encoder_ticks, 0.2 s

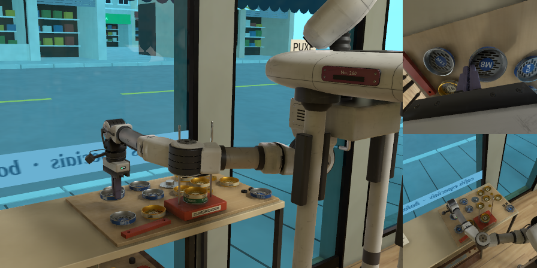R joints -73 92 88 72 89 93 91, 736 373 76, -1 0 -100, 100 0 -1, 3. Torso joints 686. Base. Camera -530 942 583, 79 -57 -21, -58 -81 1
1218,3095,3046,2871,3060,3110,3079,3,686,0,0,2048

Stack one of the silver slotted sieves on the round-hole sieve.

1186,3086,3032,2922,3069,3120,3060,0,688,0,0,2048
